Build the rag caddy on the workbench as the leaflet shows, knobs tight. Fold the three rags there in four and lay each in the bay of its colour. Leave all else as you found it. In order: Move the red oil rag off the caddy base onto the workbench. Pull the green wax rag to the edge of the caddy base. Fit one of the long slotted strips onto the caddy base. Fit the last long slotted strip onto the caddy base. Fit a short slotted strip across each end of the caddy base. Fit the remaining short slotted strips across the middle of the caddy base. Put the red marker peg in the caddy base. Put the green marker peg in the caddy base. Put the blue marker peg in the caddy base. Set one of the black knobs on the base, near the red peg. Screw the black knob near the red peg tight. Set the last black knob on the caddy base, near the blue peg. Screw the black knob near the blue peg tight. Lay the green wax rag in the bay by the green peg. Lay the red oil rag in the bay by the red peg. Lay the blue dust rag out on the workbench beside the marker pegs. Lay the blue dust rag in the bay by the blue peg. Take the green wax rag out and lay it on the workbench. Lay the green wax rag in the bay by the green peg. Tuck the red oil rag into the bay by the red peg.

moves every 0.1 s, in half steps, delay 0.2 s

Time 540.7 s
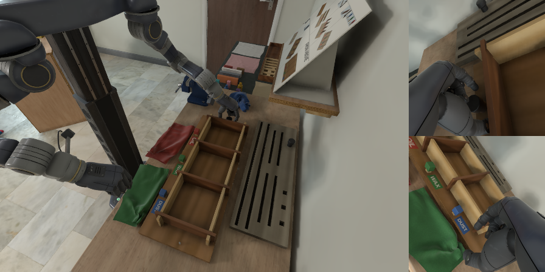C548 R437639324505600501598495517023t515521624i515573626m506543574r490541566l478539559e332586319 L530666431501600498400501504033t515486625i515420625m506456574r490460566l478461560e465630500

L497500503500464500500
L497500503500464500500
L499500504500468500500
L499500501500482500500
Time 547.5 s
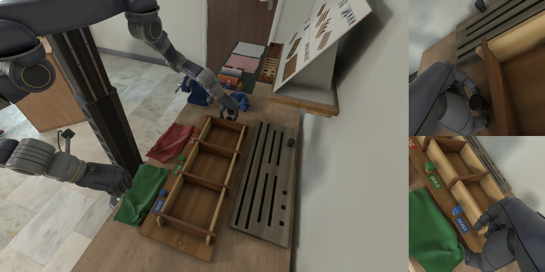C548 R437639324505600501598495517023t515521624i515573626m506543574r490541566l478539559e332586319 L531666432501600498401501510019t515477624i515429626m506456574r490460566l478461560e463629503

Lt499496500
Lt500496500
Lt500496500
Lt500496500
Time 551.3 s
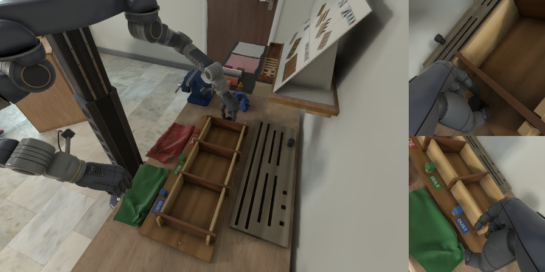C548 R437639324505600501598495517023t515521624i515573626m506543574r490541566l478539559e332586319 L530667432500600498423501564016t518474624i515429625m506455563r490458556l478458551e470611517

Lt498520500m500500506r500501504l501502504
Li500491500m500501505r500500503l501501505
Lm500501504r500500502
Lr500500502
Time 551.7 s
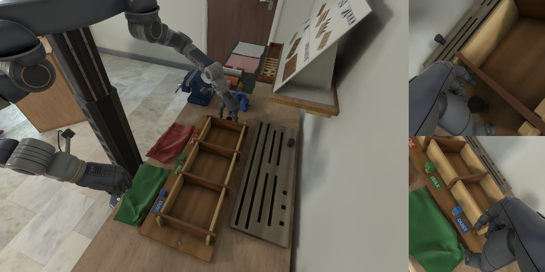C548 R437639324505600501598495517023t515521624i515573626m506543574r490541566l478539559e332586319 L530667432500600498423501564051t515498624i515408625m506456572r490460562l479461557e470611517

Lm500500501r500500502l500500502
Lr500500502
Lr500500502
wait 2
L499498501500492500500
L499498501500478500500
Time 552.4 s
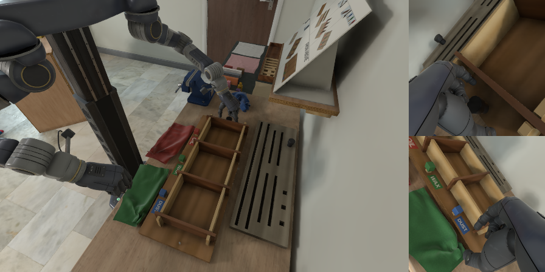C548 R437639324505600501598495517023t515521624i515573626m506543574r490541566l478539559e332586319 L530667432500600498423501564053t515500624i515407625m506457574r490460566l479461560e470611517

L500498500500466500500
L500500500500462500500
L499500501500460500500
L499498501500460500500
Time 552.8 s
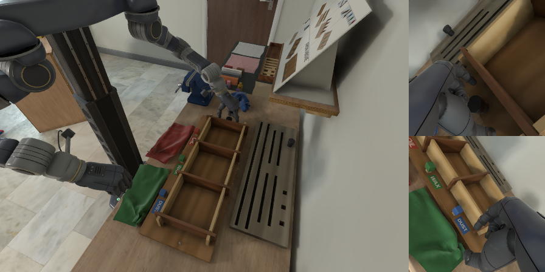C548 R437639324505600501598495517023t515521624i515573626m506543574r490541566l478539559e332586319 L530667432500600497411501546053t515500624i515407625m506457574r490460566l479461560e466619513

L499498501500466500500
L497500500500482500500
L499500501
hold
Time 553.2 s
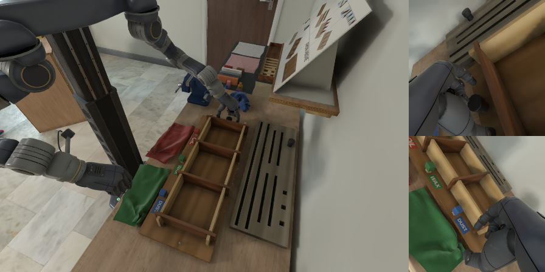C548 R437639324505600501598495517023t515521624i515573626m506543574r490541566l478539559e332586319 L530666432500600497403501524053t515500624i515407625m506457574r490460566l479461560e463626507

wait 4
Lt500494500i500506500
hold
Lt500494500i500506500
Lt500494500i500506500
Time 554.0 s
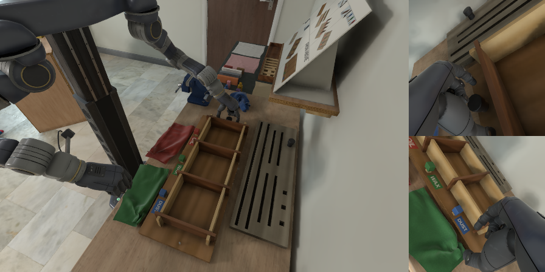C548 R437639324505600501598495517023t515521624i515573626m506543574r490541566l478539559e332586319 L530666432500600497403501524048t515497624i515411625m506457574r490460566l479461560e463626506

Lt500495500i500506500
Lt500495500i500506500
Lt500496500i500505500
Lt500496500i500505500
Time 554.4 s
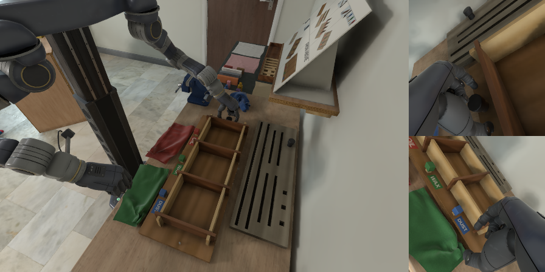C548 R437639324505600501598495517023t515521624i515573626m506543574r490541566l478539559e332586319 L530666432500600497403501524037t515490624i515418625m506457574r490460566l479461560e463626506

Lt500496500i500505500
Lt500496500i500504500
Lt500496500i500505500
Lt500496500i500504500
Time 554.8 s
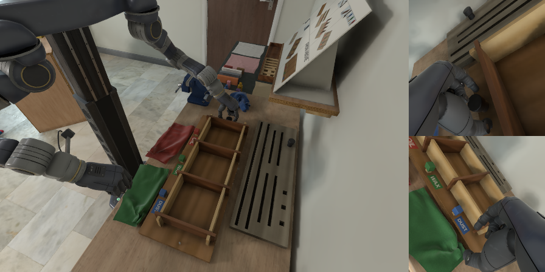C548 R437639324505600501598495517023t515521624i515573626m506543574r490541566l478539559e332586319 L530666432500600497403501524029t515485624i515425625m506457574r490460566l479461560e463626506

Lt500496500i500504500
Lt500496500i500504500
Lt500496500i500504500
Lt500496500i500499500
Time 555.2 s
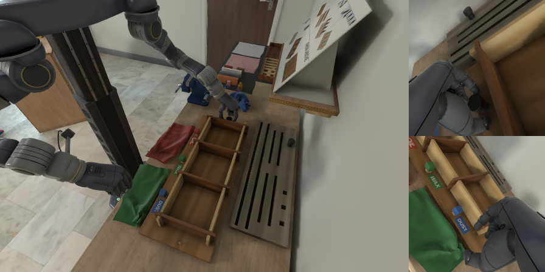C548 R437639324505600501598495517023t515521624i515573626m506543574r490541566l478539559e332586319 L530666432500600497403501524022t515480624i515429625m506457574r490460566l479461560e463626506

Lt500496500i500499500
Lt500496500
Lt500496500
Lt500496500
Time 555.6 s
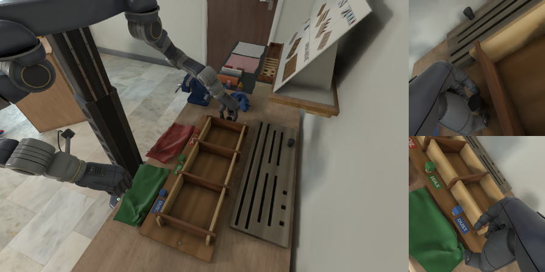C548 R437639324505600501598495517023t515521624i515573626m506543574r490541566l478539559e332586319 L530666432500600497403501524017t515475624i515429625m506457574r490460566l479461560e463626506

Lt500496500
Lt500496500
Lt500497500
Lt500497500
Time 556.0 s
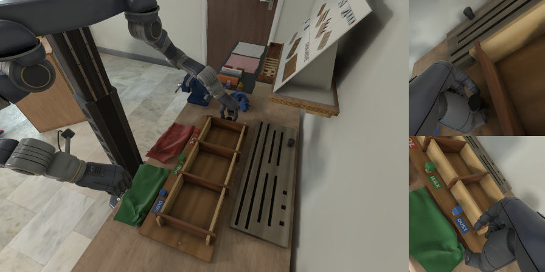C548 R437639324505600501598495517023t515521624i515573626m506543574r490541566l478539559e332586319 L530666432500600497403501524012t515470624i515429625m506457574r490460566l479461560e463626506

Lt500499499i500503499
Lt500495498i500507498m500500498r500500498l500499498
Lt500496499i500506499m500500497r500500497l501500497
Lm500500497r500500497l501500497
Lt500496499m500500497r500500497l501500497
Lt500495499i501506499m500500497r500500497
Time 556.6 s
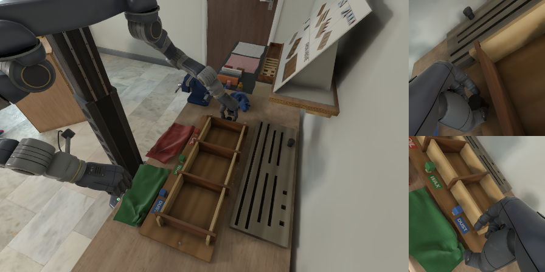C548 R437639324505600501598495517023t515521624i515573626m506543574r490541566l478539559e332586319 L530667432500600497403501524010t515469624i515431625m507457571r490460563l479461557e463626506

Lm500500497r500500497l500500498
Lm500500497r500499498l500499498
Lt500494499r500499498
Li500507499m500499498l500499499
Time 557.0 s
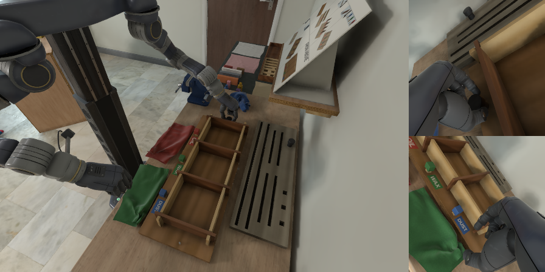C548 R437639324505600501598495517023t515521624i515573626m506543574r490541566l478539559e332586319 L530666432500600497403501524009t515468624i515431625m507456568r490460560l479461555e463626506

Lt500494498m500499498r499499498l500499499
Lt500493498i501508499l500499498
Li501508498m500500499
L499500501500514500500m500500499r500499499
L499500501500530500500t500492498i501508498r500499499
L497500503500538500500m500499499r500499499
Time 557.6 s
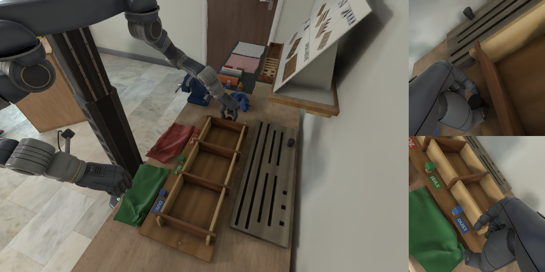C548 R437639324505600501598495517023t515521624i515573626m506543574r490541566l478539559e332586319 L530666432500600497404501528009t515468624i515432625m507456564r490458557l478459552e463625507

L500500503500540500500t500491497i501509498
L500498503500540500500t499490497i501510498
L499498501499538499500t498489496i502511497
L500498503499526499500l500500499
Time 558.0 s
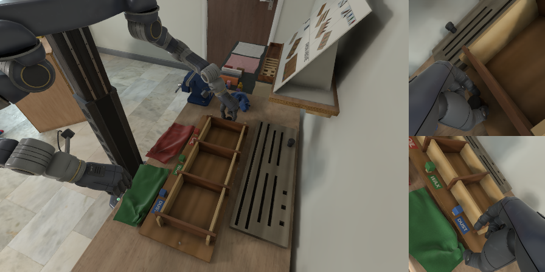C548 R437639324505600501598495517023t515521624i515573626m506543574r490541566l478539559e332586319 L530667432499600498416501555008t517467624i515433625m507455563r490457556l478459552e467616514

Lt498489497
Li501508498
hold
Le488518492
